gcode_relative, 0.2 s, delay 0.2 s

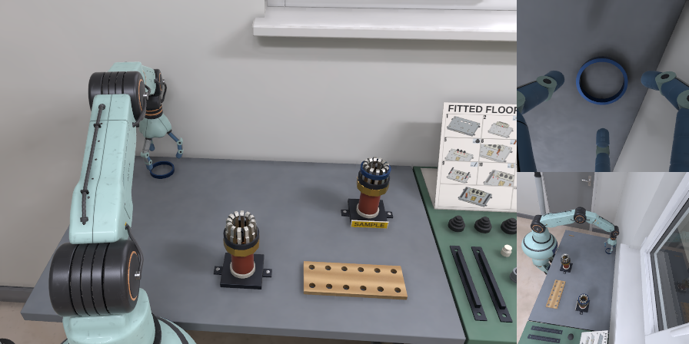R 655 86 921, 0 0 -100, 94 -34 0, 96, tips 0 -56 147, 48 28 147, -49 28 147. Base. Camera -472 -295 1755, 78 5 -62, 6 -100 -1

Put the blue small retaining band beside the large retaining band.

G91 G1 X-0.9 Y0.1 Z-19.2 A0.0 B0.0 C0.0 S96.3
